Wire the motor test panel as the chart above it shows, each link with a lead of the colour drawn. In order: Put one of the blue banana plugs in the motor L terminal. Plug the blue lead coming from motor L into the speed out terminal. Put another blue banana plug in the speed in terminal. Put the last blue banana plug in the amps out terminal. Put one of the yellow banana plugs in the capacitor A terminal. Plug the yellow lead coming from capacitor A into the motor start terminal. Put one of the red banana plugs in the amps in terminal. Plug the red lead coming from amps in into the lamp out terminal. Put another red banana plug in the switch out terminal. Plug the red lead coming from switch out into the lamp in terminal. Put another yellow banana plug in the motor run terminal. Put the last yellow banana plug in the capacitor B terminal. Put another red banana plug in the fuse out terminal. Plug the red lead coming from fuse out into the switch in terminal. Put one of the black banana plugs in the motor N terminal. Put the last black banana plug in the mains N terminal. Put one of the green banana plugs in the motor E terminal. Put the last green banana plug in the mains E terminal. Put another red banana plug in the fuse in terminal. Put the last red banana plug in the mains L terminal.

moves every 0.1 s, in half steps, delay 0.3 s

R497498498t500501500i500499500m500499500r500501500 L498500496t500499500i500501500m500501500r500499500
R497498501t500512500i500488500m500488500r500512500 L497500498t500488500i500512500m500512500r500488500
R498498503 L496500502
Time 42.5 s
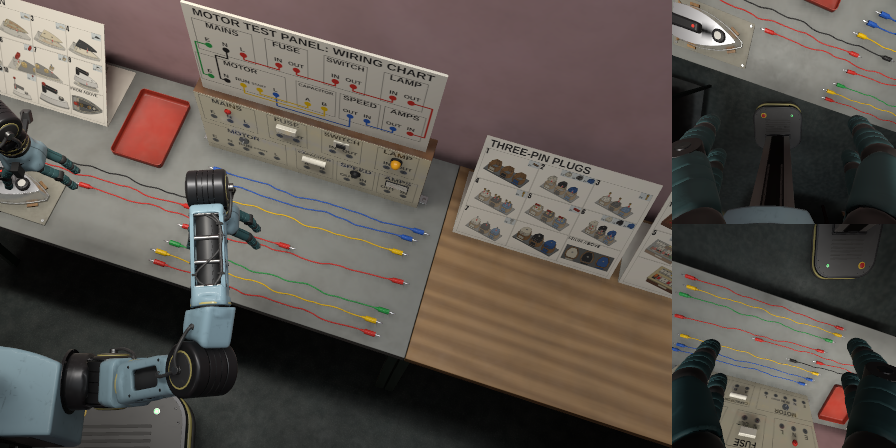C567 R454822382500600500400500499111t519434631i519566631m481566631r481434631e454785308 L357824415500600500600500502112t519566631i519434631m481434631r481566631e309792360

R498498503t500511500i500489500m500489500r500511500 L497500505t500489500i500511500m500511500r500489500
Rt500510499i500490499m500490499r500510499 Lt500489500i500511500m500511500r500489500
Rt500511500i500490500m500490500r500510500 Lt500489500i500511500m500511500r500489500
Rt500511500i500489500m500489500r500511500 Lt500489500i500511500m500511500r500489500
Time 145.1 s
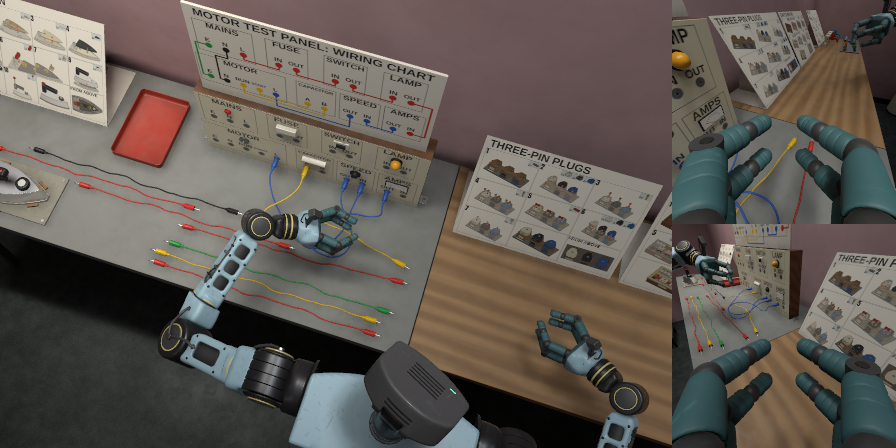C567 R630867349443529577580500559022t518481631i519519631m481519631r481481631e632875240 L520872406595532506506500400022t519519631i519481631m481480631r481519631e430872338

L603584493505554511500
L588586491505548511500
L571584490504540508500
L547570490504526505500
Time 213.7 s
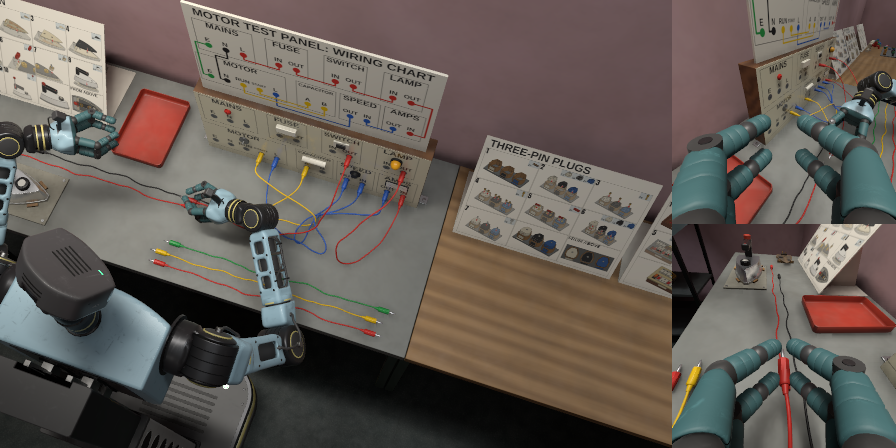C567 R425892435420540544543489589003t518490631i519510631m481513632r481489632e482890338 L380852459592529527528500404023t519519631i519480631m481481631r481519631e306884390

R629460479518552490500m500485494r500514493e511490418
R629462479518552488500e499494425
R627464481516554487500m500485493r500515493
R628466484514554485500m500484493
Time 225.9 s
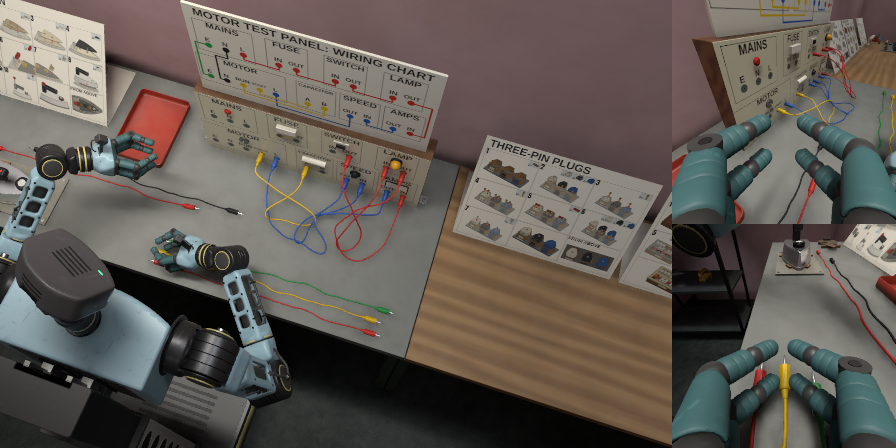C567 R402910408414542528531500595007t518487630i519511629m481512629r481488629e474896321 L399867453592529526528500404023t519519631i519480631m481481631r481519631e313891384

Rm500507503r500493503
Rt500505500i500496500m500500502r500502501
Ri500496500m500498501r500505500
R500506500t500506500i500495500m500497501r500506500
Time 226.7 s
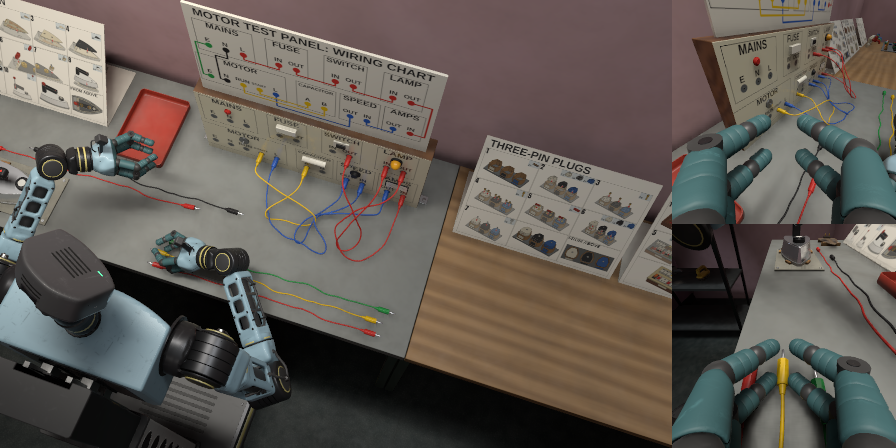C567 R402912408414542528531499595006t518489631i519512631m481511631r481486632e474896320 L399867453592529526528500404023t519519631i519480631m481481631r481519631e313891384

Rr500506499
Rr500507498
Rm500497500r500508498
hold
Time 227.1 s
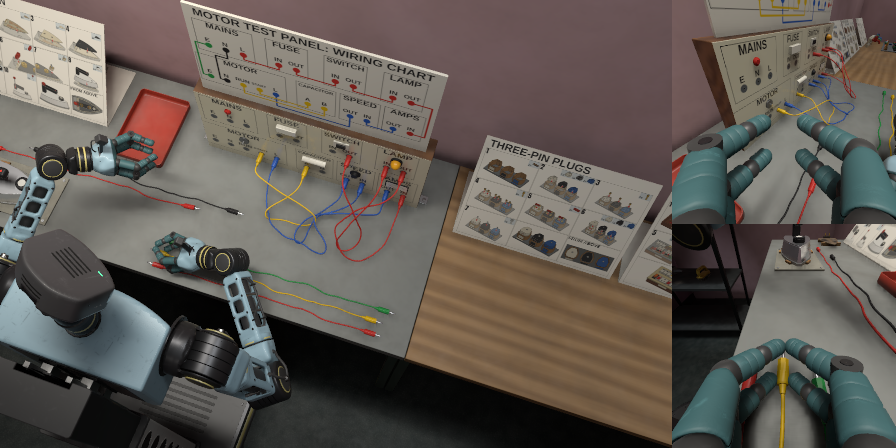C567 R402912408414542528531499595000t518493631i519509632m481511631r481486632e474896320 L399867453592529526528500404023t519519631i519480631m481481631r481519631e313891384

Rr500509498
Rm500496499r500509497
Rr500510497
Rr500510496
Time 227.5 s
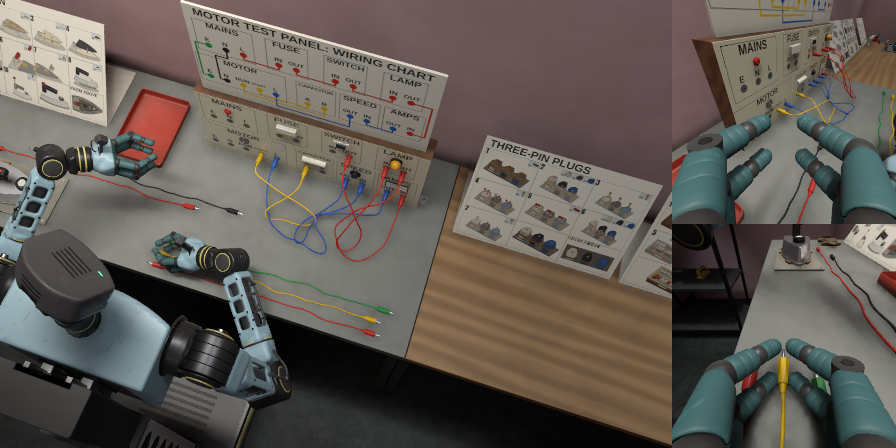C567 R403912408414542528531499595003t518490631i519509632m481511632r481487632e474896320 L399867453592529526528500404023t519519631i519480631m481481631r481519631e313891384

Rr500511496
Rm500495498r500511495e509496504
Rm500494498r500512495e527490510
R500498500e536486514
R499482502500500500500r500512495e531486515
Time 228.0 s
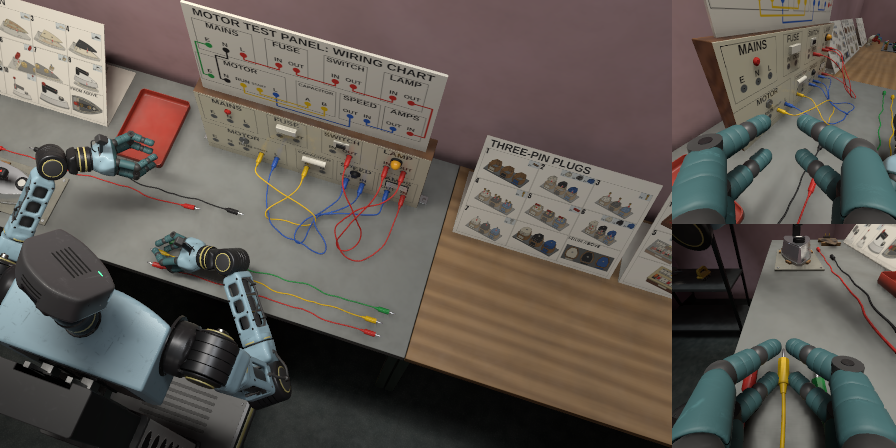C567 R403912408414542528531499595003t518490631i519509632m481511632r481487632e474896320 L399867453592529526528500404023t519519631i519480631m481481631r481519631e313891384

R498458506503504499500m500493497r500513494
R495428516510514499500m500492497
R492408526517526497500m500490496
R492402541520536494500
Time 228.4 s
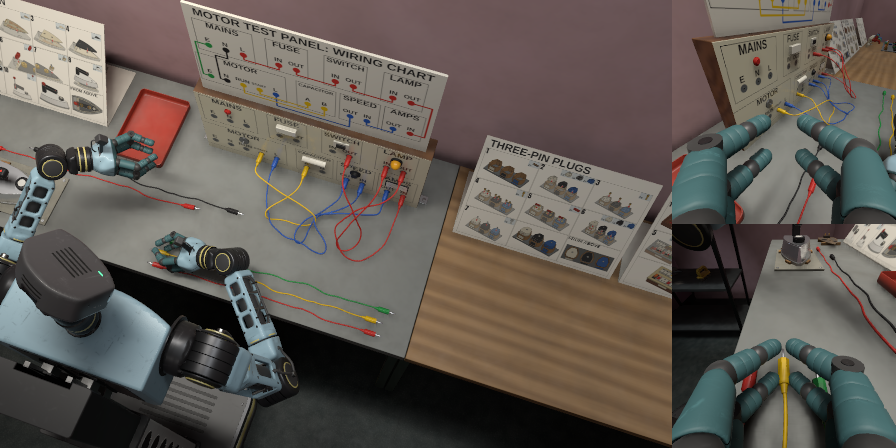C567 R403912408414543528531500595003t518490631i519509632m481513632r481488632e478894322 L399867453592529526528500404023t519519631i519480631m481481631r481519631e313891384

R495408552524544492500m500488495r500511495
R499420559525548490500
R505430561527550489500m500487495
R513444561526552486500m500487495r500511496
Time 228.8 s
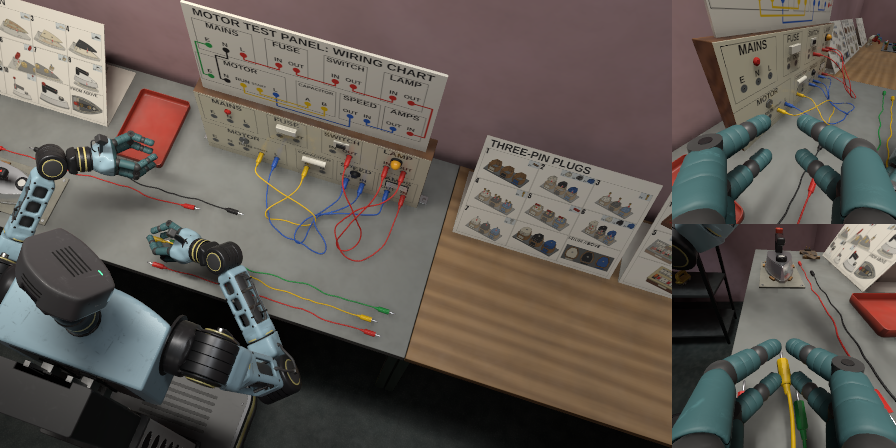C567 R402898413419542542542492590003t518490631i519509632m481514633r481490631e478894323 L399867453592529526528500404023t519519631i519480631m481481631r481519631e313890384

R520456561524554485500
R528470559524554482500m500486494
R534480558520554480500
R542492556520554477500m500486494r500511496
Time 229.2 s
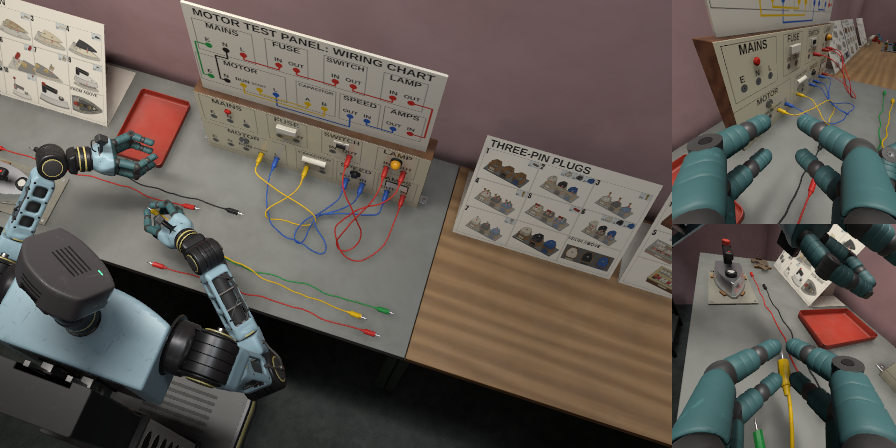C567 R403886424438538568564476573003t518490631i519509632m481512632r481491630e469898326 L399867453592529526528500404023t519519631i519480631m481481631r481519631e313890384

R547500555517554475500
R553512554515554474500m500485494
R559522553512554474500m500485493
R564532552510552473500r500511495
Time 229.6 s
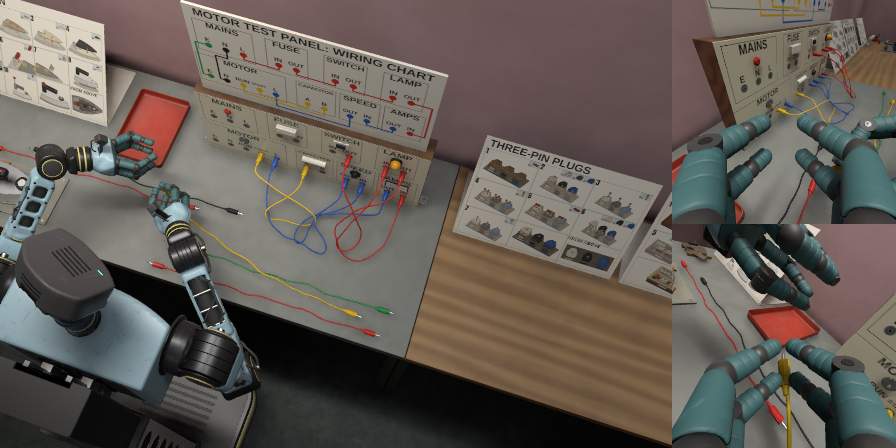C567 R409881436466534588580460546003t518490631i519509632m481512632r481490631e454900326 L399867453592529526528500404023t519519631i519480631m481481631r481519631e313890384

R570540551508552474500m500485493e459494523
R572548550506550473500e496496543
R578554549503548473500e513496554
R581560551502546475500m500485493r500512494e523492563
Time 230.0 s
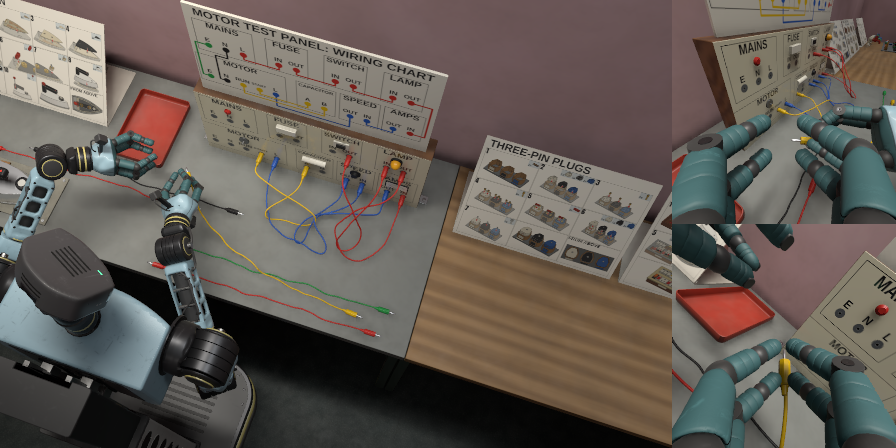C567 R419884446500529596582446516003t518490631i519509632m481511631r481490632e441899327 L399867453592529526528500404023t519519631i519480631m481481631r481519631e313890384

R579564552501542477500e521488569
R570564551500534481500r500513494e528484571
R557556547499526487500e530482568
R541542536
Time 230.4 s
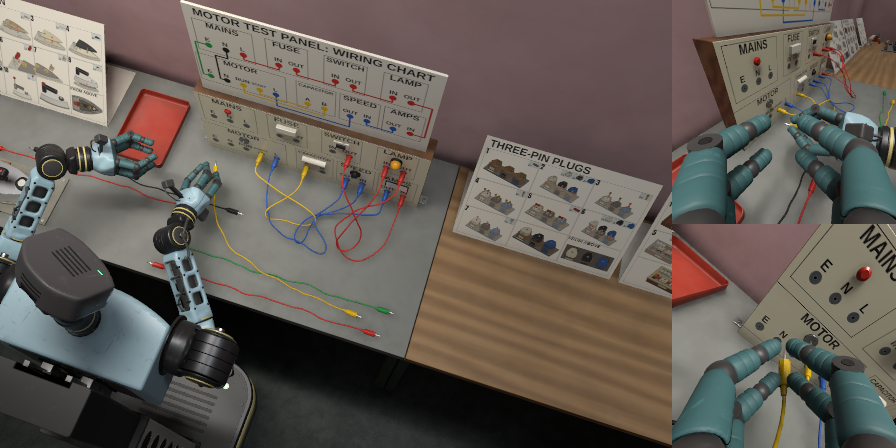C567 R433893455531524592574434492003t518490631i519509632m481510631r481489632e441899335 L399867453592529526528500404023t519519631i519480631m481481631r481519631e313891384

R527528525r500514494
R514516512498502499500
hold
hold
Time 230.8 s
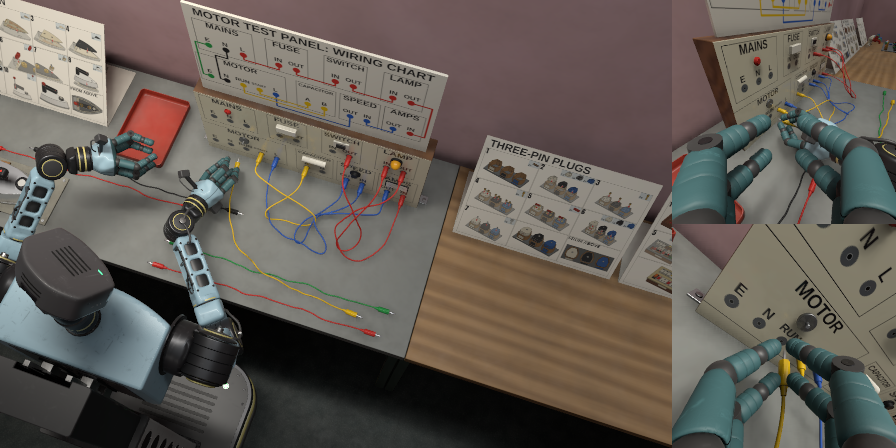C567 R443902464548519585566427479003t518490631i519509632m481510631r481489631e446896346 L399867453592529526528500404023t519519631i519480631m481481631r481519631e313891384

Rr500515494
hold
R502500501
R504500508500496500500m500485493r500515493
R508502517
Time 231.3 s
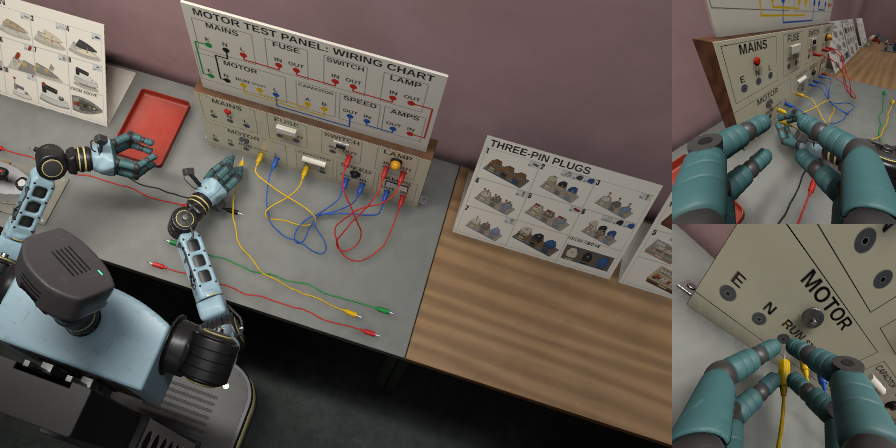C567 R445904466549520585565427479003t518490631i519509632m481510631r481489631e446895348 L399867453592529526528500404023t519519631i519480631m481481631r481519631e313891384

R512502525500496500500
R511502527499496502500m500484493r500516493
R508500520
R505498515
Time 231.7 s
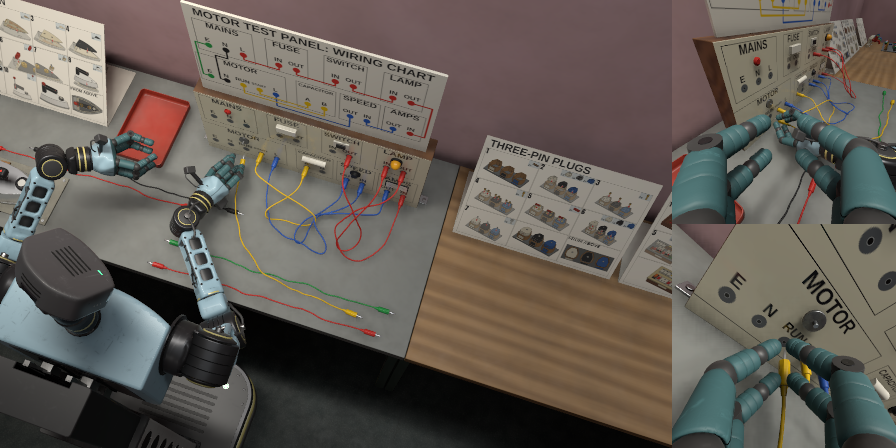C567 R445904467548520585565427480003t518490631i519509632m481510631r481489631e447895349 L399867453592529526528500404023t519519631i519480631m481481631r481519631e313891384

R502496511
R501494510
R500494507m500496499r500505498
R499494504m500503501r500498501
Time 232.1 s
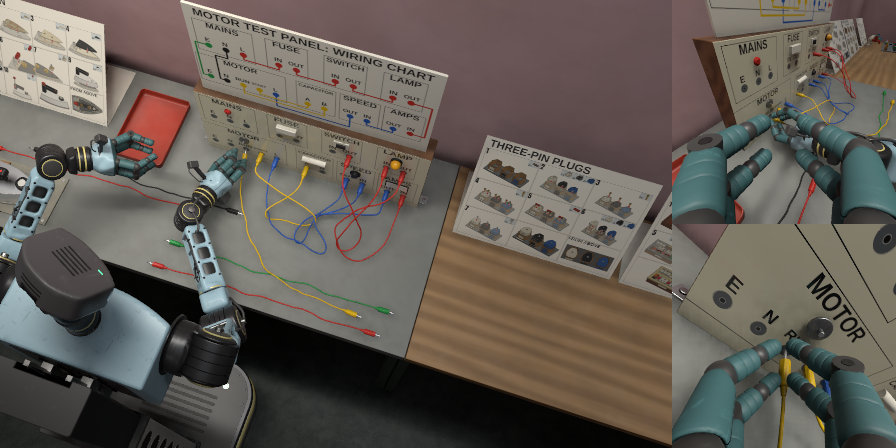C567 R447905472547520586566427482003t518490631i519509632m481509631r481490631e447893352 L399867453592529526528500404023t519519631i519480631m481481631r481519631e313891384

R501496503m500504501r500496501
Rm500504501r500496501
hold
hold
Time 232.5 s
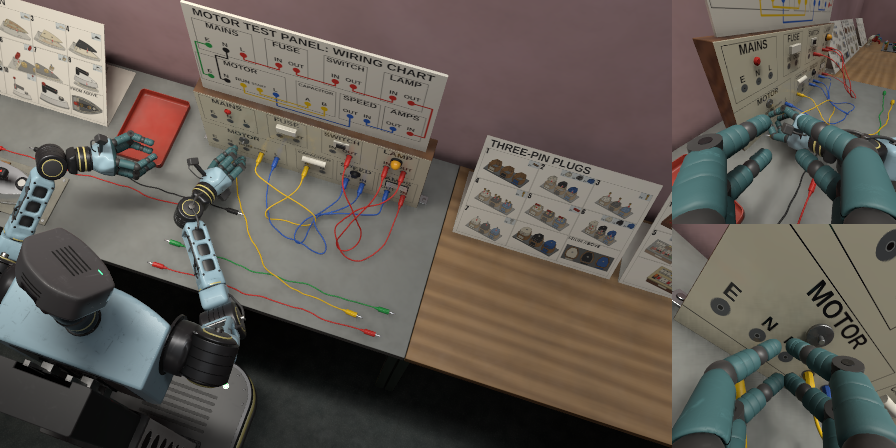C567 R447904473547521586566427482003t518490631i519509632m481507630r481493630e447893353 L399867453592529526528500404023t519519631i519480631m481481631r481519631e313891384

R502498501
R501496506r500501500
R503496509
R505498511
R506500509
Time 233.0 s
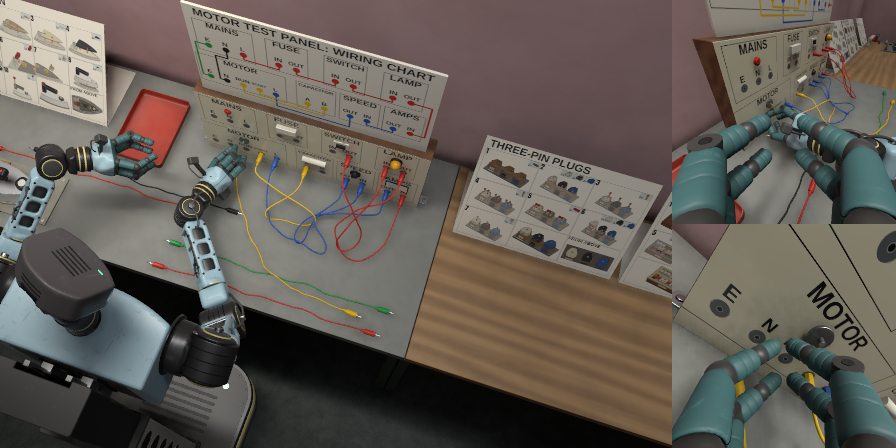C567 R447904474547521586566427482003t518490631i519509632m481510631r481490631e447892354 L399867453592529526528500404023t519519631i519480631m481481631r481519631e313891384

R506500509
R506500509
R506500509
R505500511i500501500
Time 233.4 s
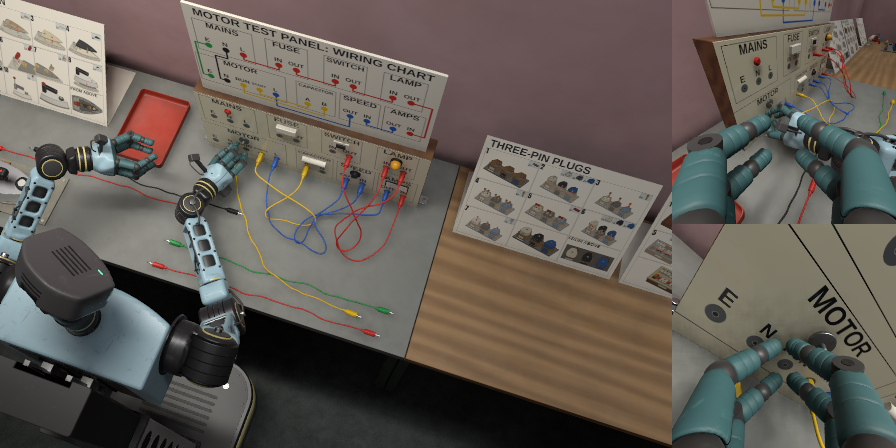C567 R447904476547521586566427482003t518490631i519509632m481510631r481491631e447891356 L399867453592529526528500404023t519519631i519480631m481481631r481519631e313891384

hold
hold
Ri500501501
Rt501500500i500502501
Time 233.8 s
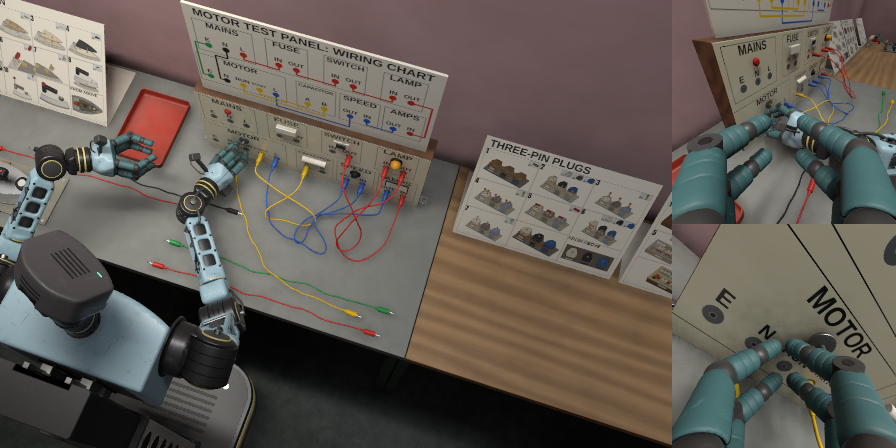C567 R447904476546520586566427481002t518490631i519509630m481510631r481491631e447891357 L399867453592529526528500404023t519519631i519480631m481481631r481519631e313891384

R506500506
R502500497
R497500486500500500500i500502502
R494500470
R489500455
R488500449i500499500
R489502455500502500500
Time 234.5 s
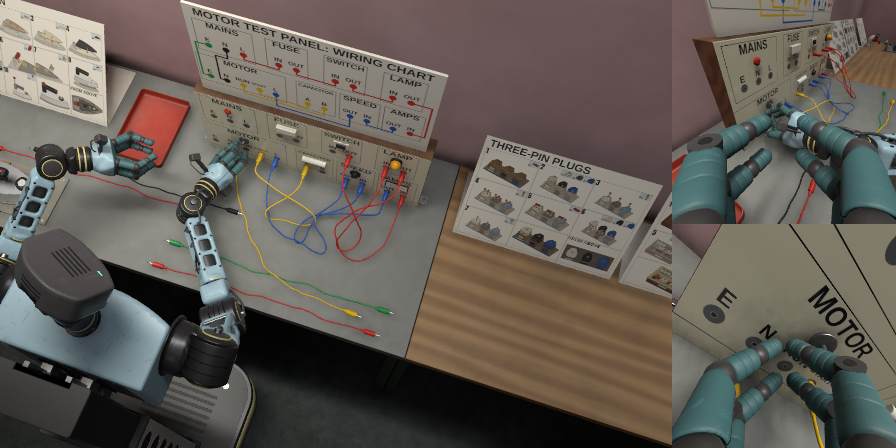C567 R447904476546520586566427482003t519491631i519510631m481510631r481491631e447891356 L399867454592529526528500404023t519519631i519480631m481481631r481519631e313891384

R495502468i500499499
R498502477i500499499
hold
hold
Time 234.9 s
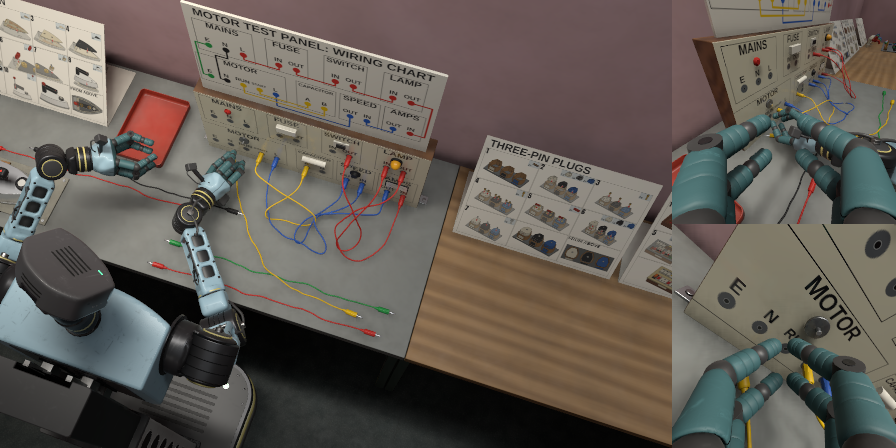C567 R445904469546520586566427482004t519490631i519511632m481510631r481491631e447895349 L399867453592529526528500404023t519519631i519480631m481481631r481519631e313891384

hold
hold
R498490484t500494500i500506500m500506500r500493500
R495480471t500490500i500510500m500510500r500490500e507508478
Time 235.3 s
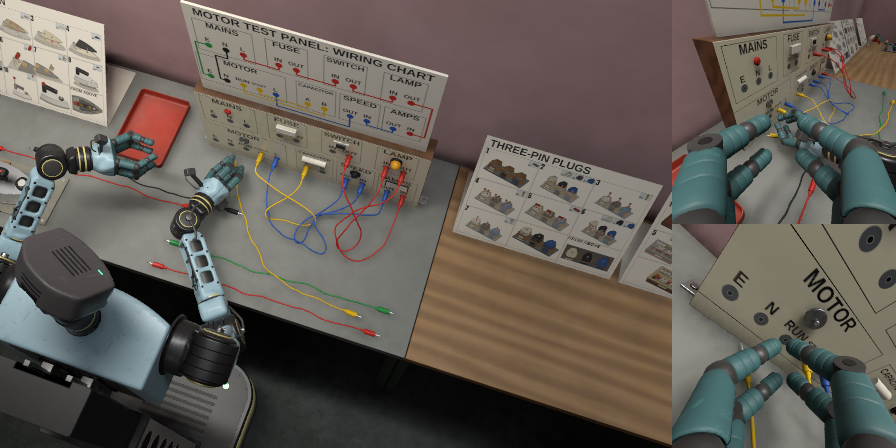C567 R445905466547520586566427482003t519490631i519510631m481510631r481491631e447896347 L399867453592529526528500404023t519519631i519480631m481481631r481519631e313891384

R492464461501496513500m500509500e508512469
R491452466505492529500r500494500
R495454482505490547500
R500462500504488555500
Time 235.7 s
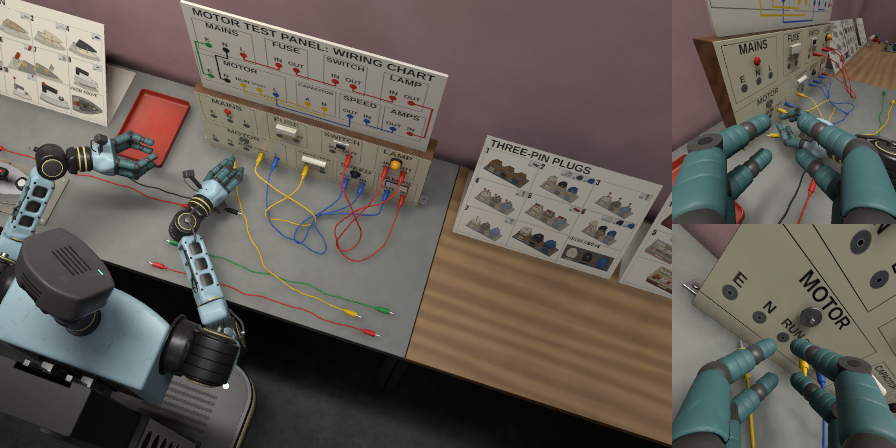C567 R444903463546521586566427482015t519484631i519515631m481516631r481485631e447896345 L399867453592529526528500404023t519519631i519480631m481481631r481519631e313891384

R503474517504488560500
R504484527503488562500
R507498533500488562500
R507512536498490561500e518490527
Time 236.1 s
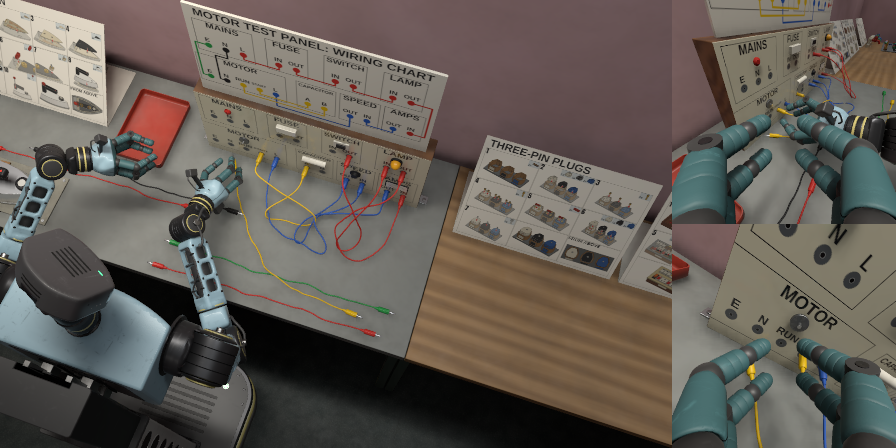C567 R443896461534530589584448485022t519481631i519519631m481520631r481481631e448898341 L399867453592529526528500404023t519519631i519480631m481481631r481519631e313891384

R509532537497492555500
R509546534498494547500
R508550524499496531500
R503544514
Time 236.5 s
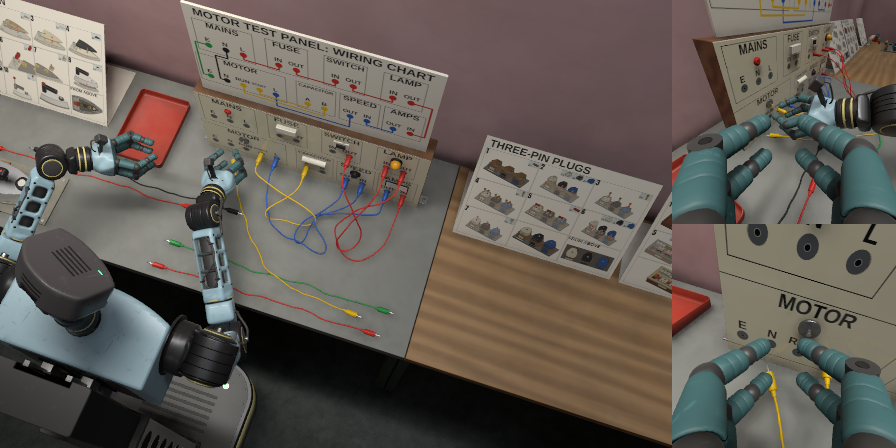C567 R444897467515540591598482491023t519480631i519520631m481520631r481481631e449897344 L399867453592529526528500404023t519519631i519480631m481481631r481519631e313891384

R502528504499498504500
hold
hold
hold
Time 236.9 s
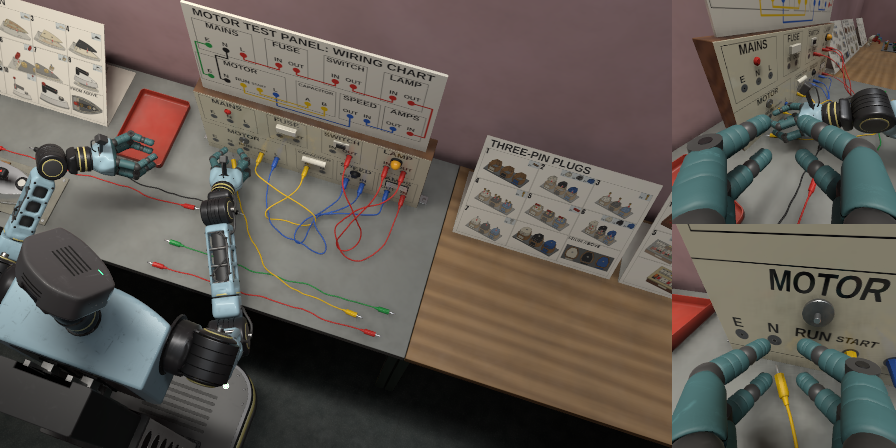C567 R444905472506542591600499494023t519480631i519520631m481520631r481481631e450896347 L399867453592529526528500404023t519519631i519480631m481481631r481519631e313890384

hold
R501508498500502500500t500503499i500496499m500495499r500505499
R500518500502504501500t500509497i500486495m500486495r500514495
R500528500t500504499i500493498m500493498r500507498
R501532498500504500500t500510497i500485494m500485494r500515494
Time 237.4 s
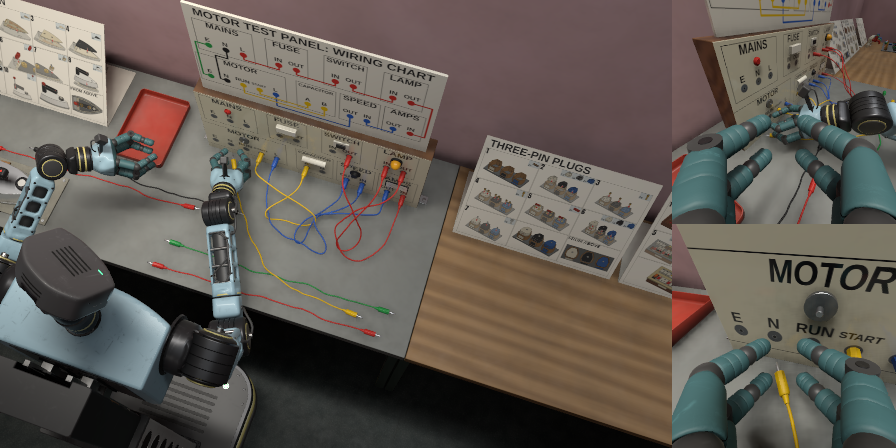C567 R444906472506542590600499494023t519481631i519520631m481520631r481481631e451896347 L399867453592529526528500404023t519519631i519480631m481481631r481519631e313890384

R501528498t500496502i500506503m500506503r500493503
R501520498r500492503
Ri500510504m500511504r500489504
Rm500508502r500492502
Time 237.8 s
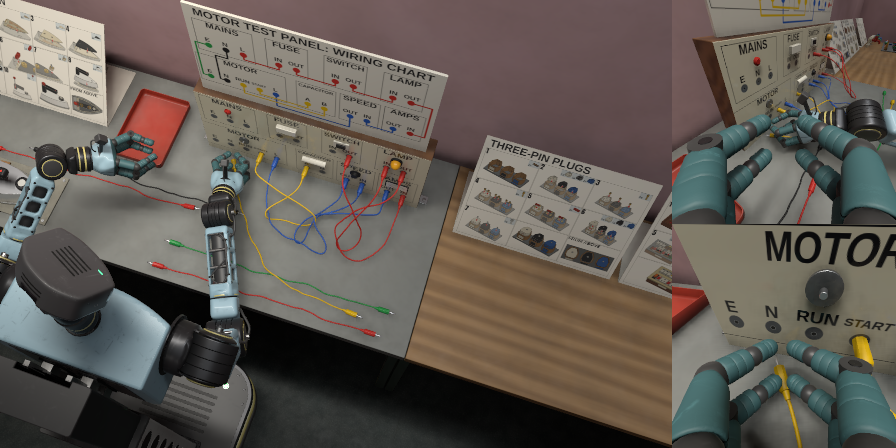C567 R444911472507542590600500492003t519489629i519508627m481508627r481492627e449896346 L399867453592529526528500404023t519519631i519480631m481481631r481519631e313890384

Rm500503501r500497501
Rt500505500i500495500m500496500r500504500
Ri500495500
Rm500494500r500505500
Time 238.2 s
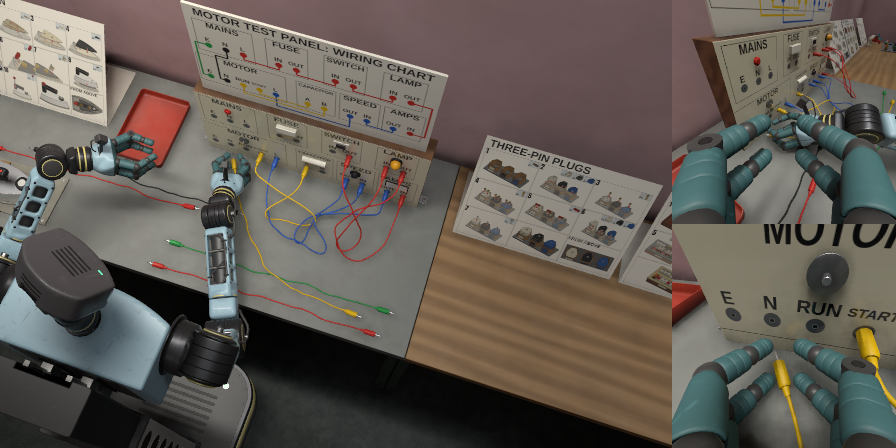C567 R444913472508542590600500492017t519483631i519516631m481517631r481483631e448896346 L399867453592529526528500404023t519519631i519480631m481481631r481519631e313890384

Rt500505500i500495500m500494500r500505500
Rt500505500i500495500m500494500r500505500
Rt500505500i500495500m500499499r500501499
Rt500505500i500495500m500499499r500500499
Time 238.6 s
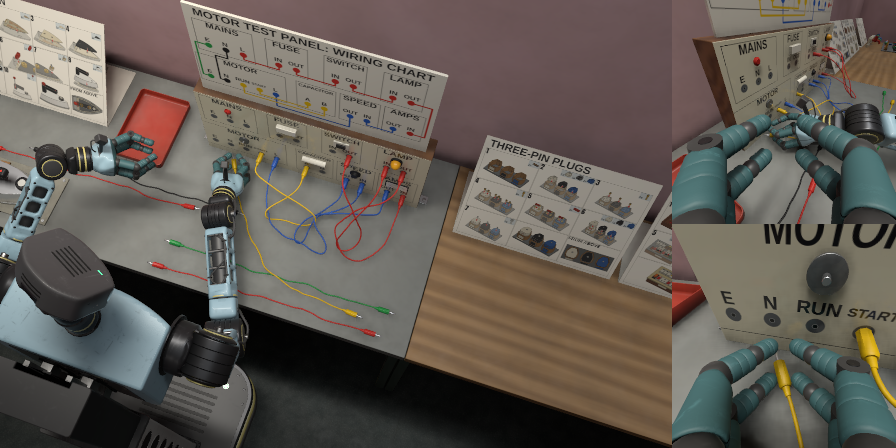C567 R444913472508542590600500492008t519488631i519512631m481514632r481486631e448896346 L399867453592529526528500404023t519519631i519480631m481481631r481519631e313890384

R501502498t500501500i500499500m500496499r500503499
Rt499502499i500496498m500491498r500508498
Rt499501499i500498498m500493498r500507498
Rt500499499i500500499m500495498r500505499
Rt500497500i500503500m500497499r500503499
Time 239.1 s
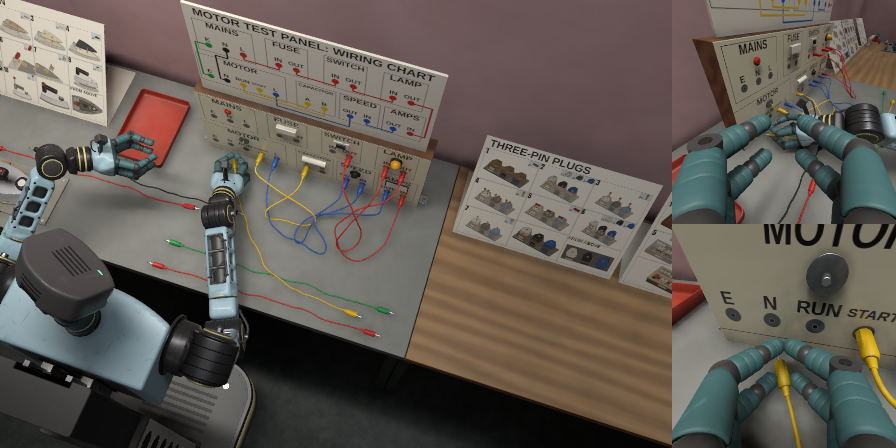C567 R444913472508542590600500492000t519493631i519507631m481513632r481486631e448896346 L399867453592529526528500404023t519519631i519480631m481481631r481519631e313890384

hold
Rm500496499r500504500
Rr500505499
Rm500495498
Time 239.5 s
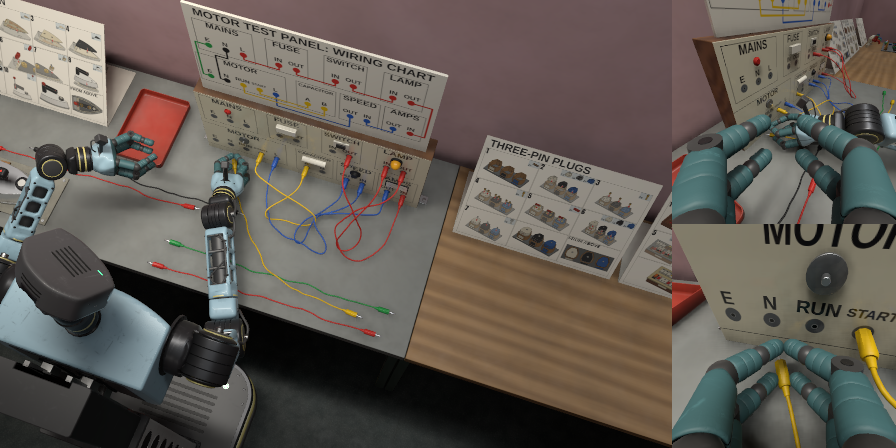C567 R444913472508542590600500492000t519492630i519508630m481513632r481487632e448896346 L399867453592529526528500404023t519519631i519480631m481481631r481519631e313890384

R501500498m500494498r500506498
R501490498m500493498
R499478494m500492498r500507498
R495458485502502497500e500502493
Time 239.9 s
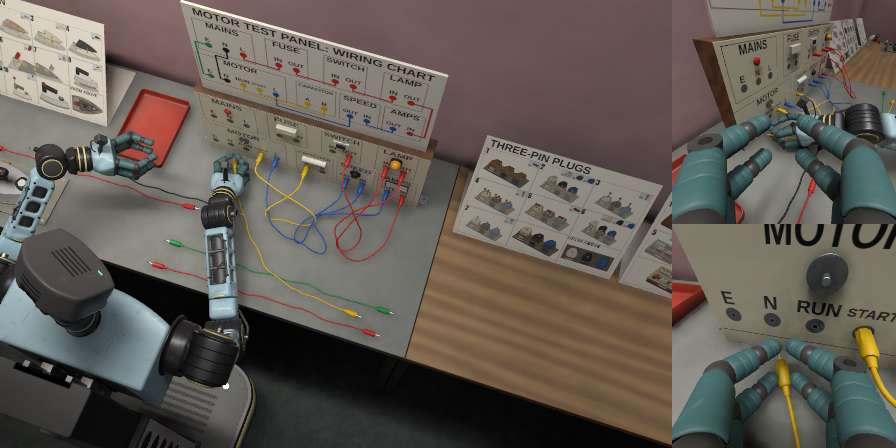C567 R444913472508542590600500492003t519490631i519510631m481513632r481487632e448896346 L399867453592529526528500404023t519519631i519480631m481481631r481519631e313890384

R489444473504502493500m500492497r500508497e495506485
R484442458506504487500m500492497r500509497e486508474
R480446451505504484500m500491497e478510464
R478454442506506480500m500491496r500510496e474510456
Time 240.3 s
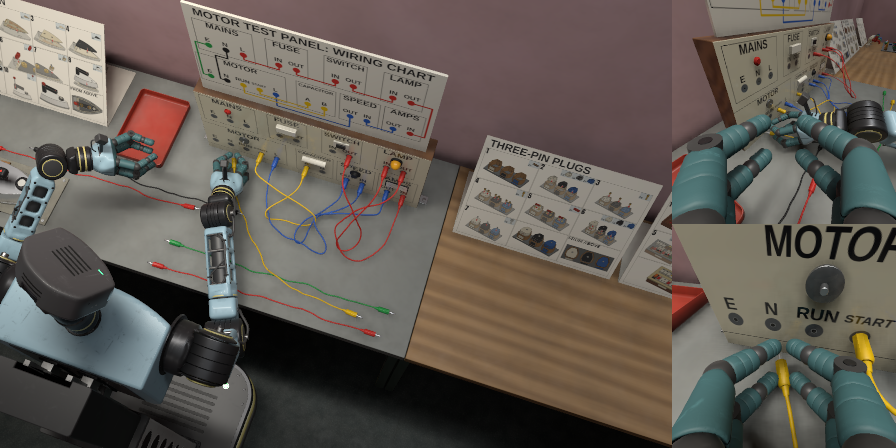C567 R444910471508542590600499491003t519490631i519510631m481512632r481487632e448896346 L399867453592529526528500404023t519519631i519480631m481481631r481519631e313890384

R476460439505508477500r500511496e471510452
R475470436508508474500m500490496
R477476437508510474500r500512495
R482484440507510471500m500490496
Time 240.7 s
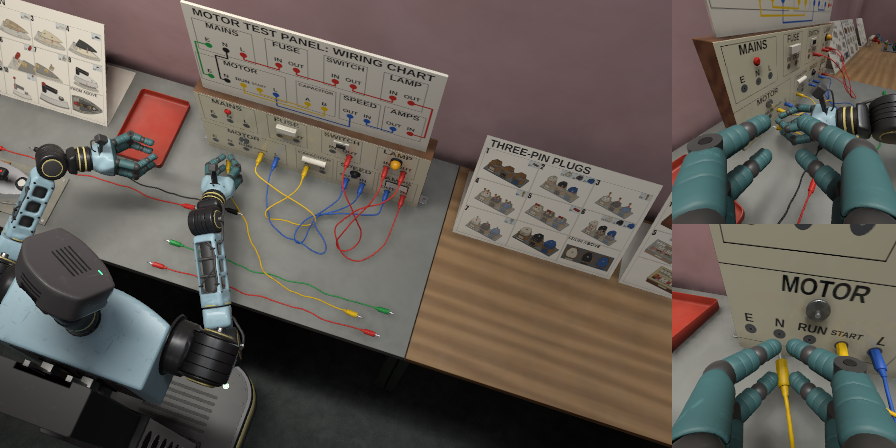C567 R441900464514539591599491489003t519490631i519510631m481512632r481487632e445898340 L399867453592529526528500404023t519519631i519480631m481481631r481519631e313890384

R486488448508512469500r500513495
R491494458506512468500m500489495
R495500471506514468500r500514494
R504506486505514467500m500488495
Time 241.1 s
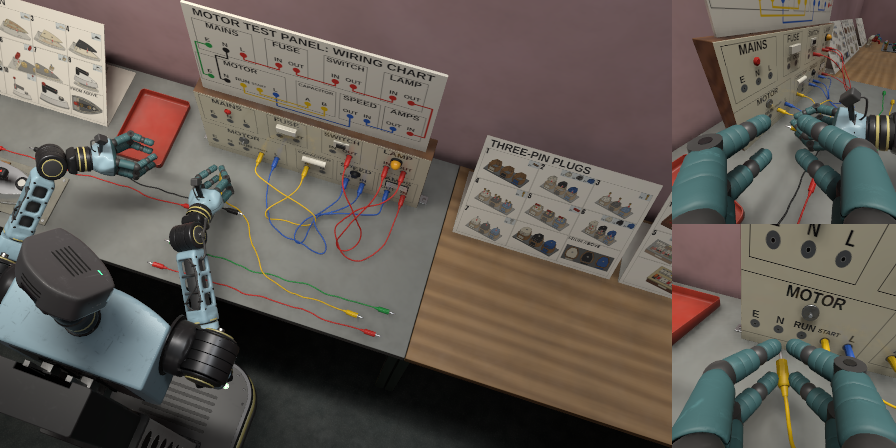C567 R437896453524532592596477483003t519490631i519510631m481512632r481487632e440899331 L399867453592529526527500404023t519519631i519480631m481481631r481519631e313890384

R510510499505514467500r500515493
R520516518504512469500e513500528
R526522534504512472500r500516493e527500546
R531526544503510478500m500487495e539498561
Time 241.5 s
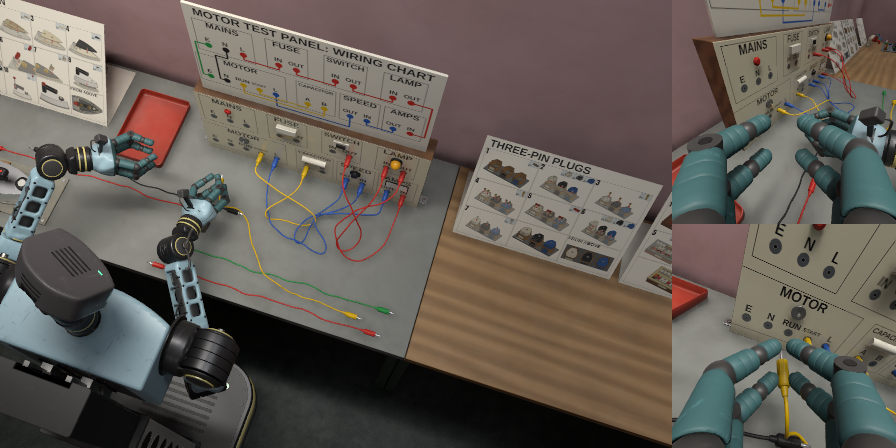C567 R436895448536523590588460475003t519490631i519510631m481511631r481488632e437899326 L399867453592529526528500404023t519519631i519480631m481481631r481519631e313890384

R532526550502508482500r500516493e533494562
R529524548m500486495r500517493e521492555
R525522543e514490545
R518518534m500485494r500517492
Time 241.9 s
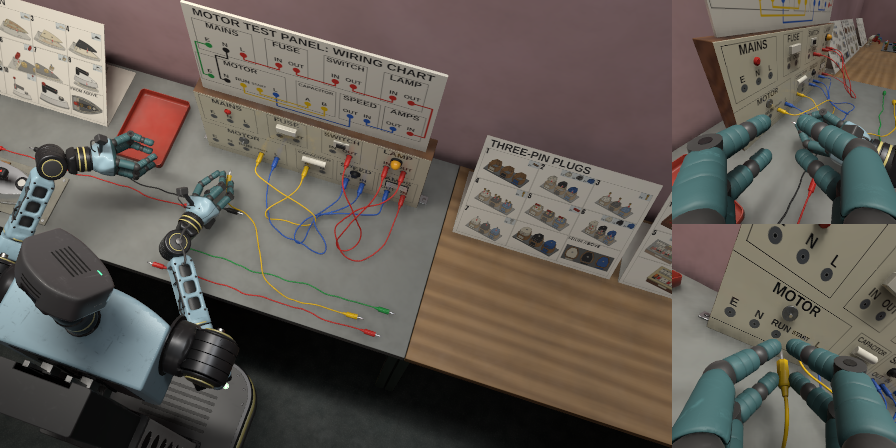C567 R440898451545514588579447469003t519490631i519510631m481512631r481488632e441899332 L399867453592529526528500404023t519519631i519480631m481481631r481519631e313890384

R514516526500500500500r500517492
R510512518r500518491
R507508512m500484493
hold
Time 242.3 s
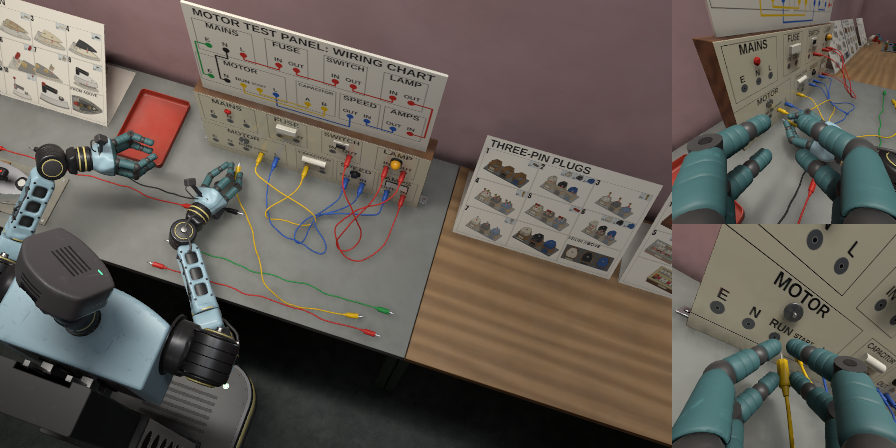C567 R445903461548511587574442466003t519490631i519510631m481512632r481488632e444897341 L399867453592529526528500404023t519519631i519480631m481481631r481519631e313890384

Rm500483492r500518491
R501500498r500519491
Rm500482492
hold
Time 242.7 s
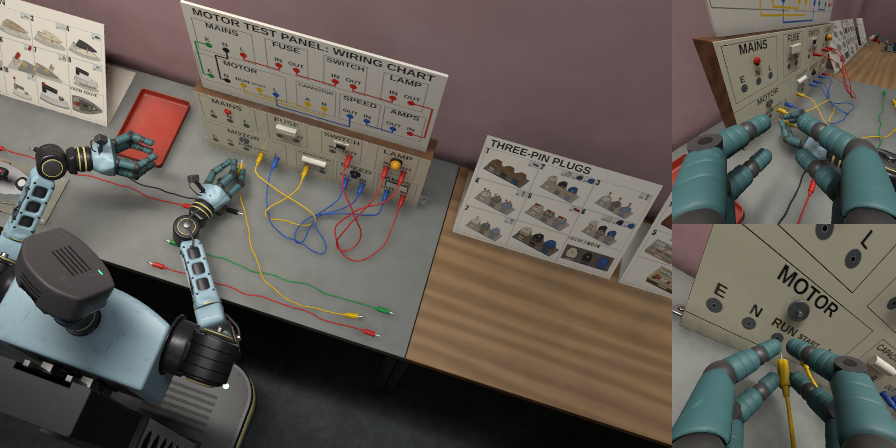C567 R446904464549511587574442466003t519490631i519510631m481512632r481489632e444896343 L399867453592529526528500404023t519519631i519480631m481481631r481519631e313890384

hold
R502498504497500501500m500481491r500520490
R504500512494498501500e508496517
R507500519493498503500e515494524
R507500522493498503500m500480490e517492528
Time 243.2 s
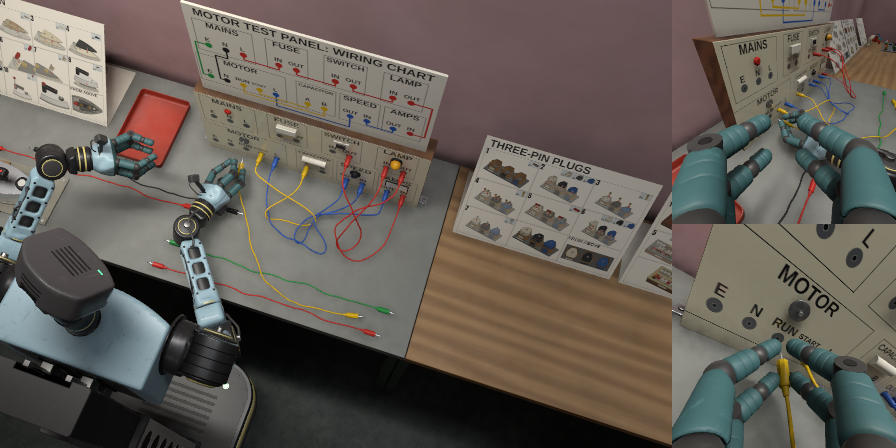C567 R446905464548511587574442466003t519490631i519510631m481512632r481489632e444896343 L399867453592529526528500404023t519519631i519480631m481481631r481519631e313890384

R509498523r500521489
R509498523m500479490
R508498520
R505498515r500522489
